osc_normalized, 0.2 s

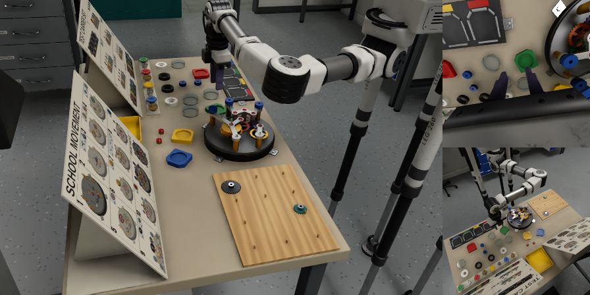R 641 -217 93, -1 0 -100, -12 99 0, 37. Base. Camera 920 881 702, -21 -77 -61, -97 24 4

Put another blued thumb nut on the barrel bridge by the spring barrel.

[0.029, -0.165, -0.052, 0.008, -0.010, 0.604, 0.32, 0.000, 0.000, 0.000]
